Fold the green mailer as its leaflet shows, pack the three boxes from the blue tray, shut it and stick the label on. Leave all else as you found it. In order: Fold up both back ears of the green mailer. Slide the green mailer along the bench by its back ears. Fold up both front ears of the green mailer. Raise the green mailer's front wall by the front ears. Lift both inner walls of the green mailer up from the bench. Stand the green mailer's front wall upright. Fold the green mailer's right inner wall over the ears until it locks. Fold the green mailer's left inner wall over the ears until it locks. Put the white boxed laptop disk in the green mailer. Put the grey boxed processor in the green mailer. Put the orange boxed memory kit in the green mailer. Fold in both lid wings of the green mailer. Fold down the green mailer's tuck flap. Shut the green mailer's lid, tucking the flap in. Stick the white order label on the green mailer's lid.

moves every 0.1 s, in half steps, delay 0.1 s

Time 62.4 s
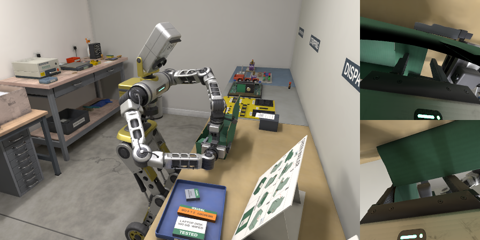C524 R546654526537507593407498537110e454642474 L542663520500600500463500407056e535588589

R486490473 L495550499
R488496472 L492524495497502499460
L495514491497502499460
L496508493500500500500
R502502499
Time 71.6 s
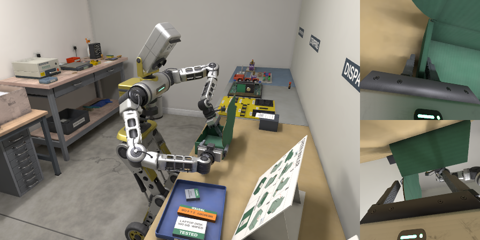C524 R539650511538508592407499538110e446637469 L560672574552584486461509408027e551590642

R462486427463498513500 L497486499497498502500
R464496438451500520500e472428466 L487444501492498510500
R461498440445500522500e475428471 L483408503494498518500
R460500431445500522500e485440479 L485400507500500523514
R463508405446500523500e493450485 L499418510508510525500
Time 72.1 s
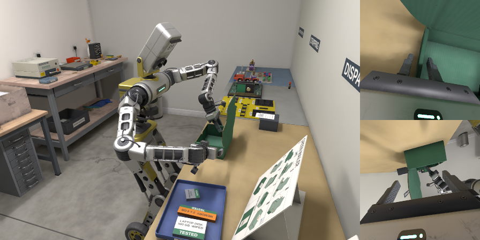C524 R528647492533549581407500538110e439620460 L557658575543589484462502408049e548580650

R465512381446500523500 L511436514511522522500
R465514369445500522500 L519458516509534515500
R464516368445498522500 L526474515509542506500
R464516368445498522500 L529482517508548505500
R464516368445498522500 L532484518508550505500
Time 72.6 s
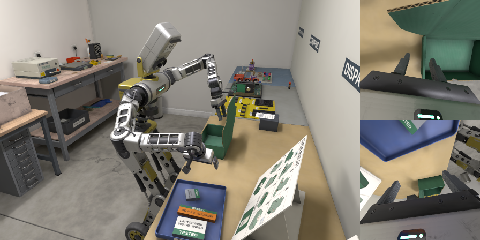C524 R518650459518587545407500538110e441611459 L562645579525595483437503422051e544577659

R466520368449496520500 L531486521507548503500
R467526370454492516500 L530486519508548502500e495502515
R468530372460488515500 L530486519508550502500e496500509
R470530371461486512500 L530486519508550502500
R471532372461486512500 L531486521508548505500
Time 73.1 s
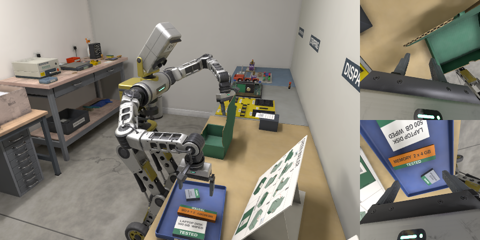C524 R509655423502600505405500532110e448608459 L570640584513597481409504459051e543579664

R471532379463486513500 L531484521508548505500
R483530426476490507500 L531484521508550502500
R496528474 L531486521508550502500
R501520497 L531486521507548503500
L531484521507548503500e506496482
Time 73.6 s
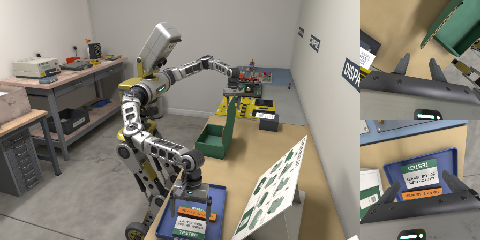C524 R503663403495599483403500525110e452610460 L579636590501599485400502503051e544581662

L531486523509548504500e507494477
L530486522508546502500e507496477
L519492512504528502500
hold
L500500500502502499500
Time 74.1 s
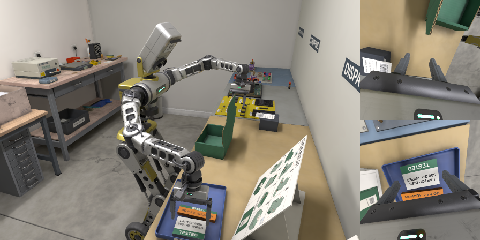C524 R504663403496598483403500525110e452610460 L585633595494599491407498538051e546580657

hold
R500502500
R498508501498500492500e475498494
R496512500495500484500
R491514501495500480500 L498500501
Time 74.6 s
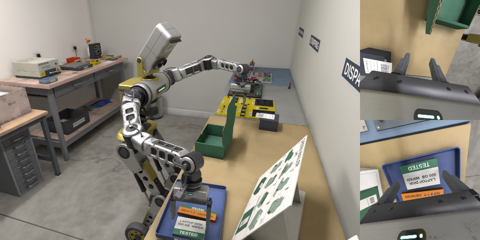C524 R503664403499598482403504525110e447610459 L586633594494599491408498538051e546580657

R494514501495500480500
R497516502497500488500
R498520501
R500520500
R502518499
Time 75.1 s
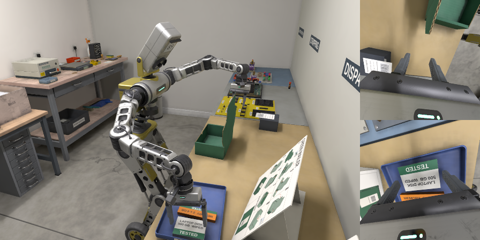C524 R502669403510597479404515525110e439611459 L585633595494599491408498538051e546580657

R511512498
R517506497
R514502496502500503500
R508502498502500508500
R504506500503500512500
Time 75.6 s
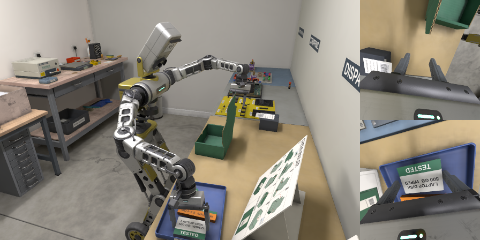C524 R505671402508598480404513525110e445612459 L585633595494599491408498538051e546580657

R502508499503500512500
R502510499504500514500
R500508500504500514500
R501504502502500511500
hold
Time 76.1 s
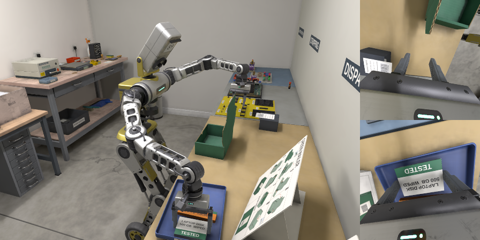C524 R505673403496599483403501525110e456613462 L585633595494599491408498538051e546580657

hold
R499500498500500500496
hold
hold
R501500502500500500496
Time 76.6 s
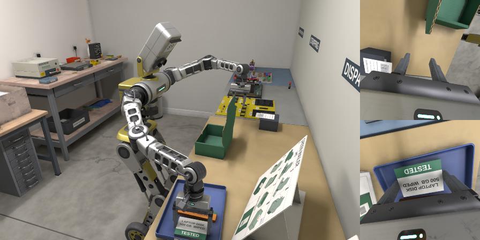C524 R505673402495598483403499525108e456613462 L585633595494599491408498538051e546580657

hold
R500500500
hold
hold
R500486500
R499466503
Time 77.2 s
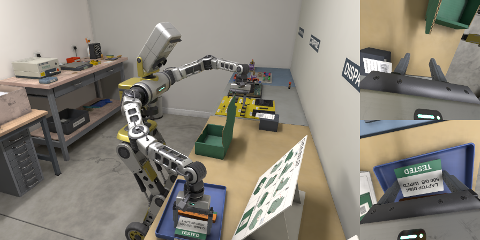C524 R505672402495598483403499525107e456612462 L585633595494599491408498538051e546580657

R500428516500494500500
R501402537500488500500
R505418570500478500500
R511452599502470499500e439484488
R518478618502468499500e451490493
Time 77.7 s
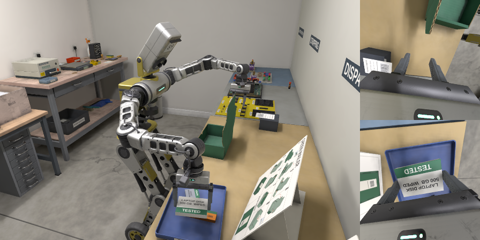C524 R507653417498598482400500509107e443607458 L585633595494599491408498538051e546580657

R523488629502466499500e467496496
R525494633501464502500
R526496634501464502500
R527496633503466501500
R527494633503466501500
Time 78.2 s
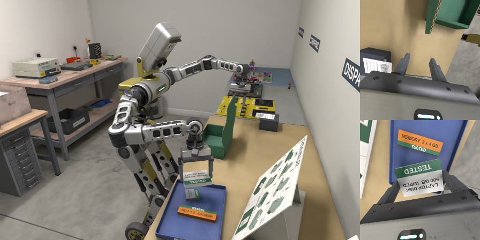C524 R513651452503598482403499477107e440607458 L585633595494599491408498538051e546580657

R527494633502464499500
R527496633502464499500e549508507
R529496632503464501500e563506511
R533494630501464502500e576510517
R539496629500466500500e589514527
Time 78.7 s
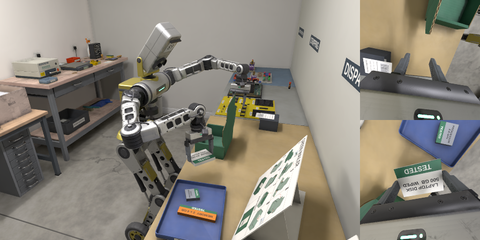C524 R521650488509598485416499446107e455610461 L585633595494599491408498538051e546580657

R547498626502466499500e595512536
R551498626502466499500e600494544
R552498623500464500500e596486549
R552498623500464500500e593492560
R550498624502466499500e591494573
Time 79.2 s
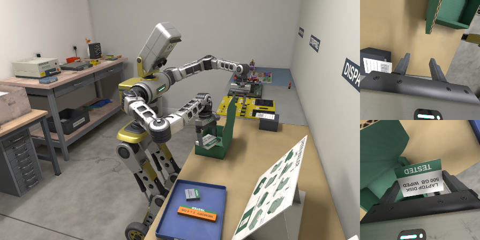C524 R534649522513599489438499422107e481609474 L585633595494599491408498538051e546580657

R550498624502466499500
R551498621502466499500
R547518615502472499500
R541546602500482500500
R525584564500490500500
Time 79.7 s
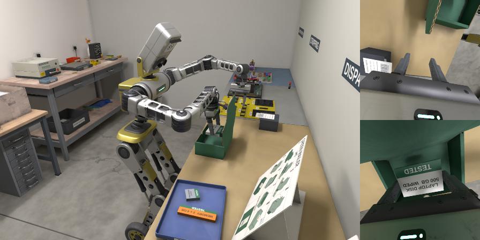C524 R547654554515599493461499408107e501611497 L585633595494599491408498538051e546580657

R510612524e498552520
R501596502e489542502
R498556497502502499510
R499524498
hold
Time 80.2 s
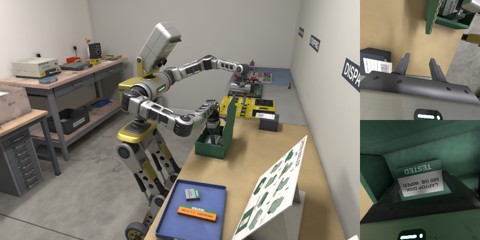C524 R548673557516599494462500407110e500620500 L585633595494599491408498538051e546580657

hold
hold
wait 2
R501446497
R496396490500498500496
R487390468500496500500
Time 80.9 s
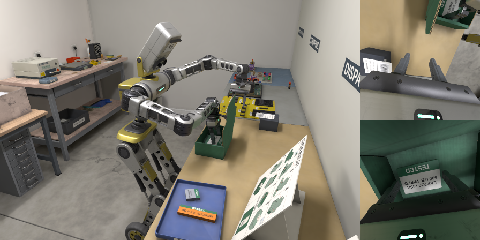C524 R548662556516599494462500407110e501615499 L585633595494599491408498538051e546580657

R477416439499494503500
R466452410500490504496e457472426
R458482392501486506500
R454494383500484507496
R454498383500484507500
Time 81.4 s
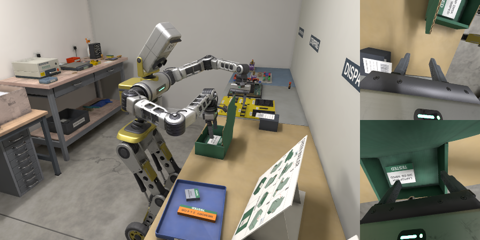C524 R539650531513599496472500404098e487609479 L585633595494599491408498538051e546580657

R459500382501486506496
R460504381501486506500
R464508379499486505496
R468512379499486505500e417488460
R465516381500484507496
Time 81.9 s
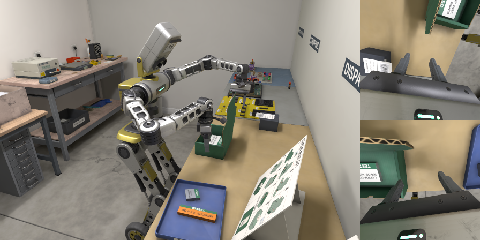C524 R528651499508600498486499401090e463608463 L585633595494599491408498538051e546580657

R461520383500484507500
R458524385500486504496
R455526384500486504500
R453524385500484504496
R453526385500484507500
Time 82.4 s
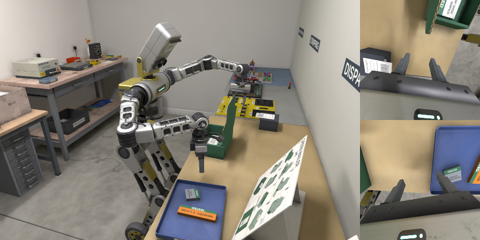C524 R516657467503600500500500400078e443607458 L585633595494599491408498538051e546580657

R455526387499484505496
R459526394500486504500
R474522434499492503500
R491516477
R500508500
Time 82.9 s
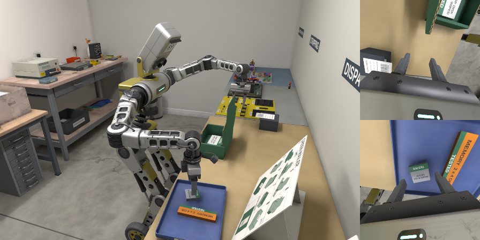C524 R508664446500600500510500400074e437607458 L585633595494599491408498538051e546580657

hold
hold
hold
R499516503
R499532505500502500500
R498534504
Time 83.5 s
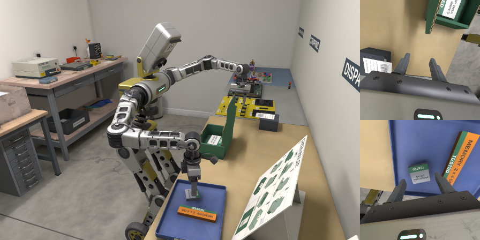C524 R508666446500600500509500400074e437608458 L585633595494599491408498538051e546580657

R500526500500502500500e504498500
R500524500
R501520502
R500514500
hold
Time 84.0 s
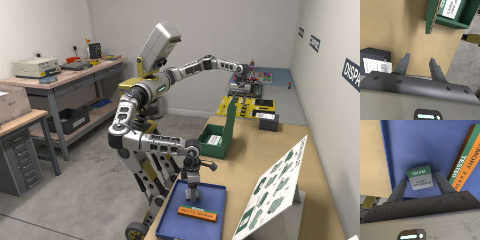C524 R508673447500600500508500400074e437609458 L585633595494599491408498538051e546580657

R500500500
R500498500500500500496
hold
R500500500500500500496
hold
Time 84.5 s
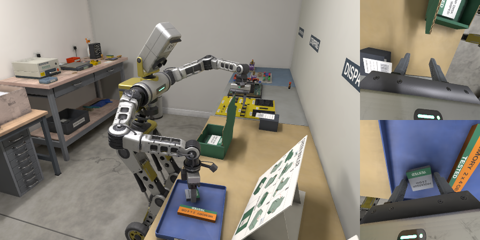C524 R508673446500600500508500400066e437609458 L585633595494599491408498538051e546580657

R500500500500500500496
hold
R500500500500500500496
hold
R500500500500500500496
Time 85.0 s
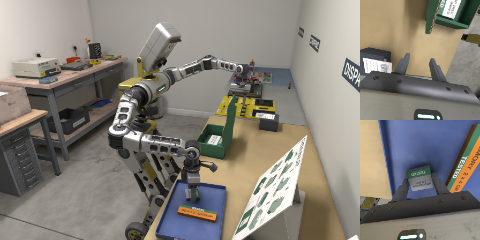C524 R508673446500600500508500400058e437609458 L585633595494599491408498538051e546580657

hold
R500500500500500500496
hold
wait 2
R500486500
R501466502
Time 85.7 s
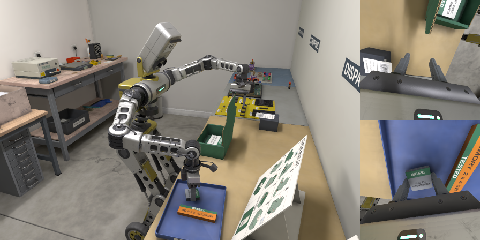C524 R508672446500600500508500400055e437609458 L585633595494599491408498538051e546580657

R504432514500502500500
R510406531500506500500
R520416563500512500500
R528444595501516502500
R531470612501518502500
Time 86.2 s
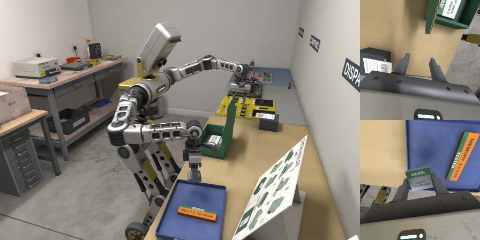C524 R512653460500600500500500400055e440605458 L585633595494599491408498538051e546580657

R531484617500520500500
R533490618500520500500e556502508
R535490619502518499500e569502514
R540492616502518499500e581504521
R544496614503520501500
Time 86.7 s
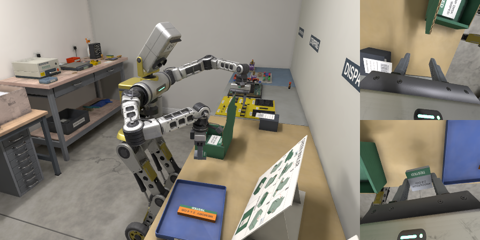C524 R521650492500600500482499402055e457606461 L585633595494599491408498538051e546580657

R548498613500520500500
R548498613500518500500
R550498612502518499500
R549504611502518499500
R543530598500514500500e571510559
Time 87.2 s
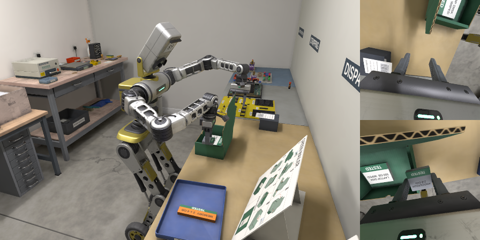C524 R534650523499600500465500406055e483609475 L585633595494599491408498538051e546580657

R535560580500508500500
R519590547
R505608516
R499584498
R498546497501500497511
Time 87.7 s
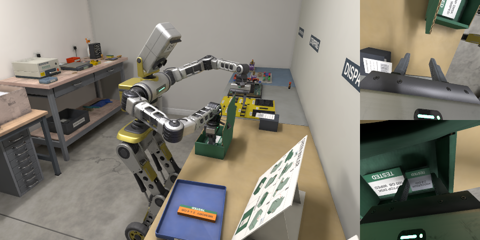C524 R539671534499600500462500407055e488619483 L585633595494599491408498538051e546580657

R499516498
R500504500500500500500
hold
hold
hold
R502446503
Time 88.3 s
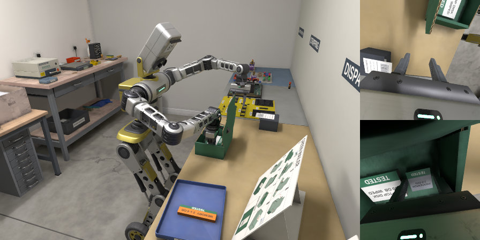C524 R539674534500600500462500407066e488620483 L585633595494599491408498538051e546580657

R503396501500500500496e514446496
R492388479
R479410450
R468448417500498500500
R460480393
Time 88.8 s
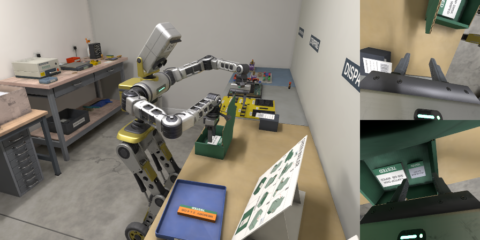C524 R536651527500600500462500407062e483608475 L585633595494599491408498538051e546580657

R460500381501498502500
R465508378501496502497
R470514378
R473516378e424492467
R474516377498498501500e431490474
